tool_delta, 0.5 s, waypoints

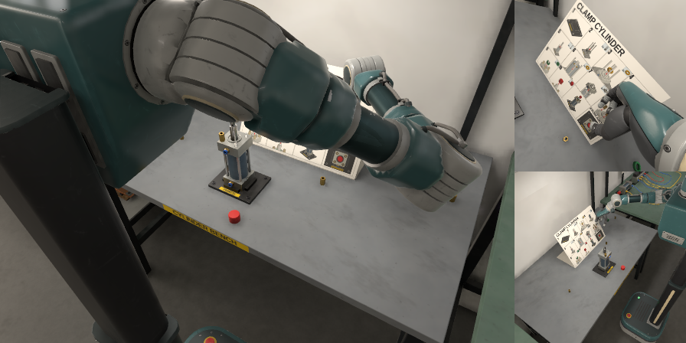R 173 576 823, -13 99 1, 8 0 100, 20, tips 15 22 124, 15 71 126, 6 43 75, -10 40 66, -21 39 60. Base. Camera 771, -4 67 74, 100 6 0

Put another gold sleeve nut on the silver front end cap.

R486450643496541515500t500500500i500500500m500500500r500500500l500500500 B500500500
